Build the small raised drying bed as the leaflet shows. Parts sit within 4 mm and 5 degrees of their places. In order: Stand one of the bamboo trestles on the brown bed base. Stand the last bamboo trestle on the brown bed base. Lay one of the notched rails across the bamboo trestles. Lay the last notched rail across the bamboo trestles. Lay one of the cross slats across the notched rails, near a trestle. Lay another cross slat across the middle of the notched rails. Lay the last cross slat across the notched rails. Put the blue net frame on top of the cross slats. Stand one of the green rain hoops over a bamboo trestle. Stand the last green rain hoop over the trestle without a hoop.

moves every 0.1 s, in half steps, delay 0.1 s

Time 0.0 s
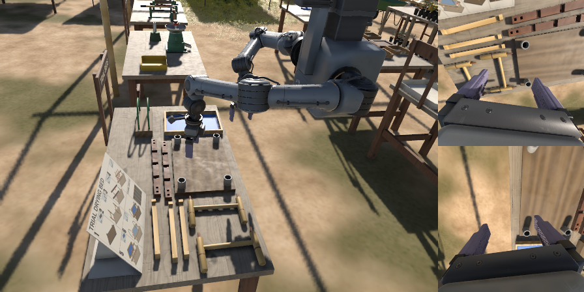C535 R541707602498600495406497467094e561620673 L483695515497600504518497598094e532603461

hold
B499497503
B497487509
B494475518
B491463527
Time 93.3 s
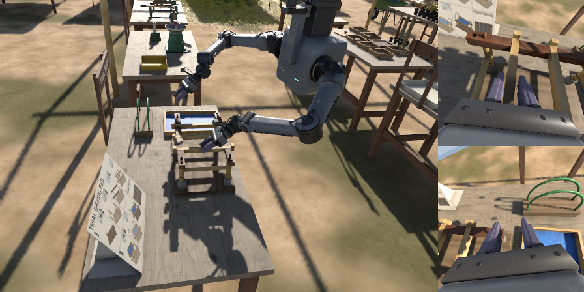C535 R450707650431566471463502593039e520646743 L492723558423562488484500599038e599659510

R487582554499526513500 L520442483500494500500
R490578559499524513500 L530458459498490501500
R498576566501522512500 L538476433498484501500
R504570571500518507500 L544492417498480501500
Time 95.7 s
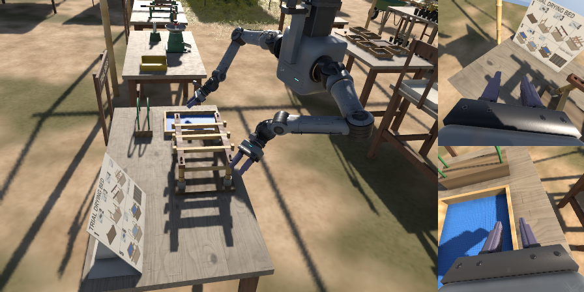C535 R461754720428568489485500599036e542646764 L528705495441559445432500573043e639644497

R490536500
R496532501
R500530500
R502526499
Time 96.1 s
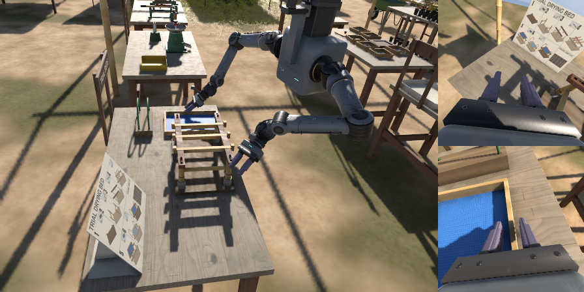C535 R459764720428568489485500599036e538653759 L528705495441559445432500573043e638644497

R500516500
hold
hold
R500498500500500500464
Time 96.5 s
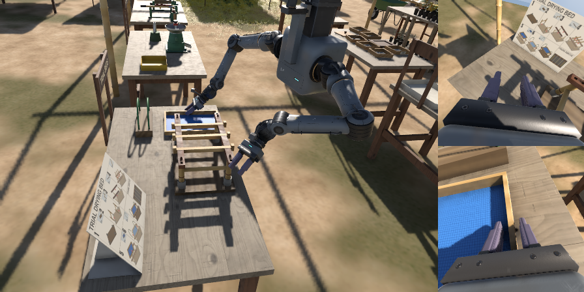C535 R459767719428568489485500599036e538655758 L528705495441559445432500573043e638644497

hold
hold
hold
hold
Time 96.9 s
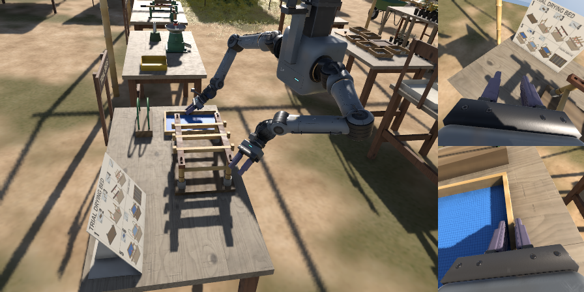C535 R459766720428568489485500599016e538655758 L528705495441559445432500573043e638644497

R500500500
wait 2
R500492500493504500500
R498480501484506499500
R500460503480508497500
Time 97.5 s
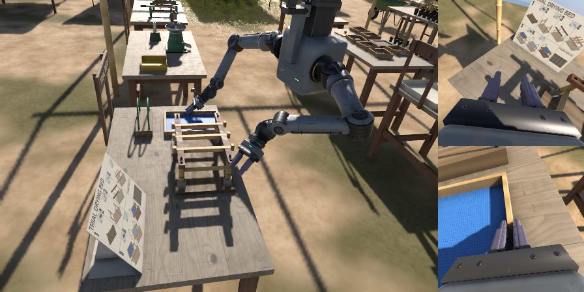C535 R459766719427568488486502599015e538654758 L528705495441559445432500573043e638644497

R500442503480508497500
R500420500
R499404498494502499500
R497394500
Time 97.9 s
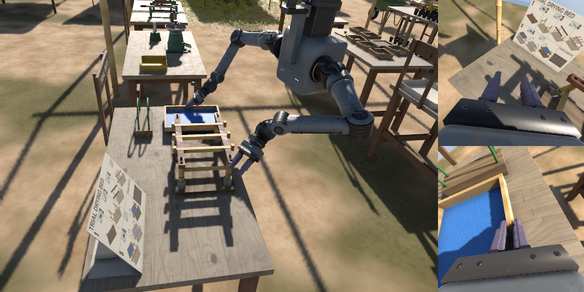C535 R459754720428568484491513599016e543646764 L528705495441559445432500573043e638644497

R500394500
R500396500
R498398497
R494400485496496501500
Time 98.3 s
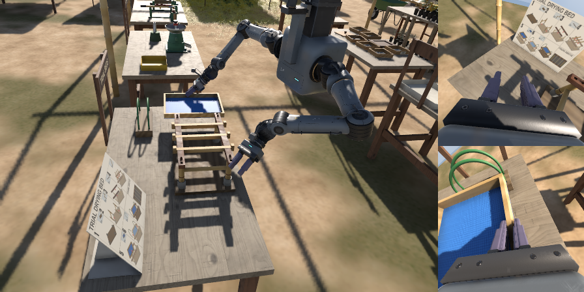C535 R459731720428568484491514599016e552634771 L528705495441559445432500573043e638644497

R491410467496492501500e528484512
R486438436496484501500
R481464408494476502500
R479480395492472503500
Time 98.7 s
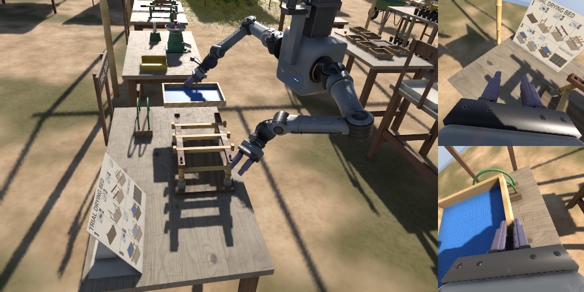C535 R458712712429567478484515598016e557630773 L528705495441559445432500573043e638644497

R479488395492472503500
R479490395492472503500
R479490395492472503500e445520468
R483490394494472502500e444518464
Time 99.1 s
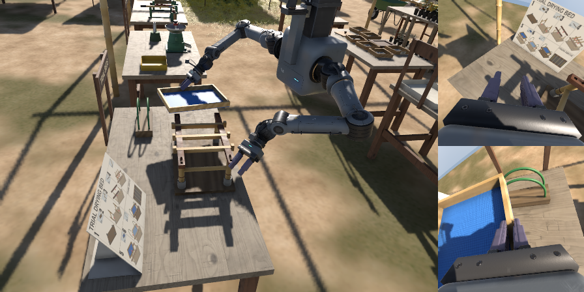C535 R453709689434564461463518591016e547636768 L528705495441559445432500573043e638644497

R486490394494472502500
R492492395496472501500
R493490394497470500500
R498490394497468500500
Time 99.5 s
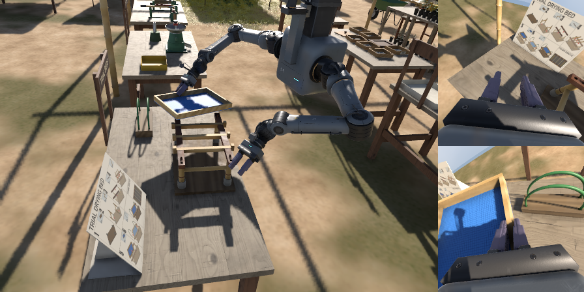C535 R450707662445562444441519578016e531641756 L528705495441559445432500573043e638644497

R503490394498468501500
R509492395500468500500
R512494396502468499500e447502432
R513492395502468499500e448498427
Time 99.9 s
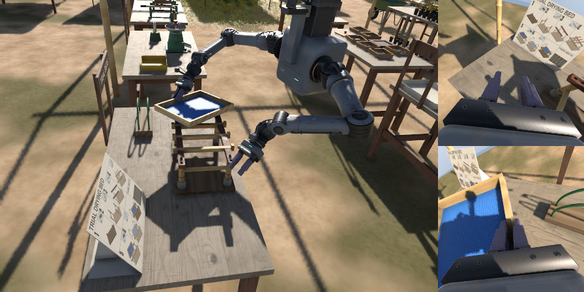C535 R450706642458562433425518563016e523644747 L528705495441559445432500573043e638644497

R514492396502466499500e452502423
R517494397502466499500
R517494397503466500500
R515494398504466499500
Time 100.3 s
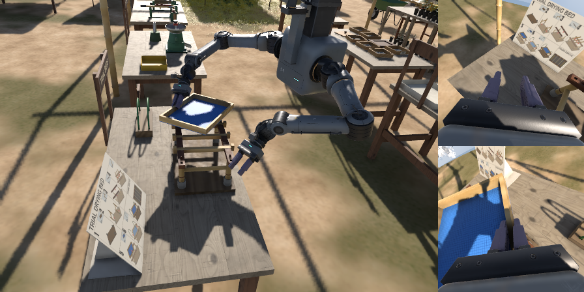C535 R454704616480563425409516539016e510644725 L528705495441559445432500573043e638644497

R515494398503468498500
R515494398502468499500
R517494400504466499500
R515492403504468499500
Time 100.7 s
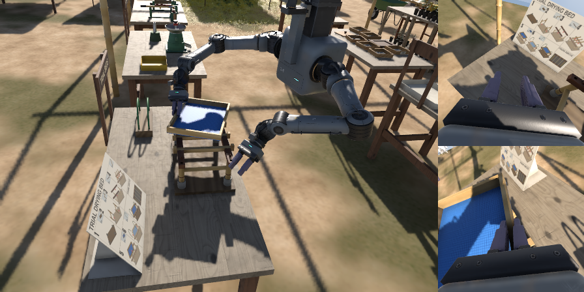C535 R457703593500565424402515513016e504641700 L528705495441559445432500573043e638644497

R514496409503472500500
R511506426502478499500
R506514447502484499500
R503528473502492499500
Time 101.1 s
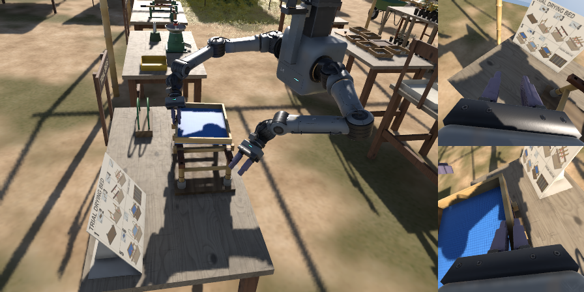C535 R460704574515567427401514493016e506639675 L528705495441559445432500573043e638644497

R501534492502498499500
R501524502
hold
hold
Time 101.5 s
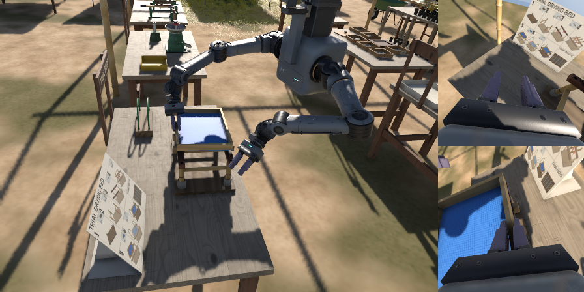C535 R461709572516567428401514490016e507642672 L528705495441559445432500573043e638644497

R500498500502500496500
hold
R501504502
R501516502502500496500
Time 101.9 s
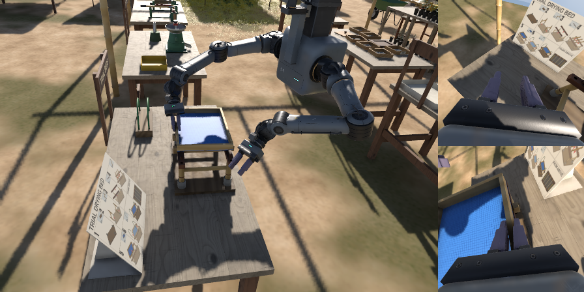C535 R461709572517568428402515491016e507642671 L528705495441559445432500573043e638644497

R502524503503498493500
R503524500
R503522500
R501520502
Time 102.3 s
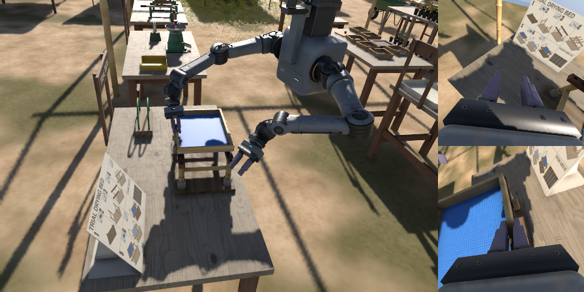C535 R461714572519568429402517490016e509644668 L528705495441559445432500573043e638644497

R500516503
R500516500
R503514500
R503506500
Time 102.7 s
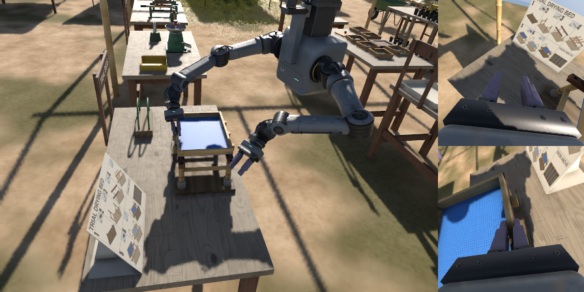C535 R461718572519568429402517490016e509646666 L528705495441559445432500573043e638644497

hold
hold
R501504502502500499518
hold
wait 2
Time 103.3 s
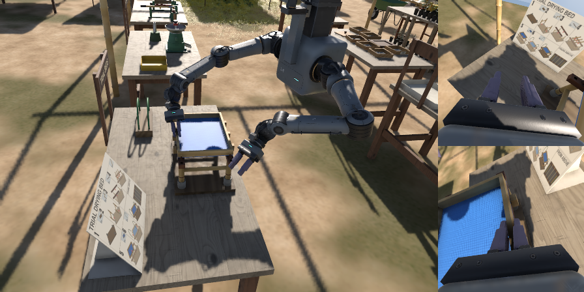C535 R461719572519568429402516490016e509646666 L528705495441559445432500573043e638644497

hold
hold
R500494500
R498474504
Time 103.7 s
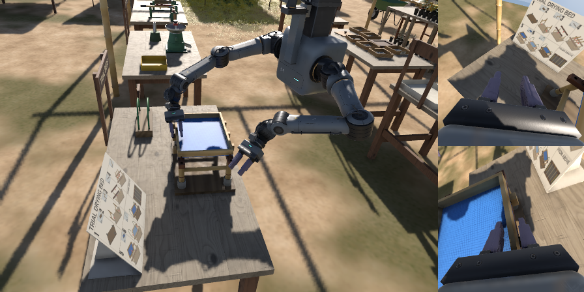C535 R461719572519568429402517490034e510647666 L528705495441559445432500573043e638644497

R496452508
R488440511499508498500
R479436512496516498503
R470450514494524495500
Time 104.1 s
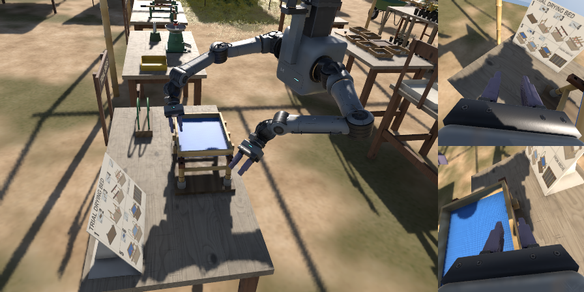C535 R459708574517568428402518494034e506641674 L528705495441559445432500573043e638644497

R465464513491532494500
R464478508491536494500
R464482508491536494500
R464486508491534494500
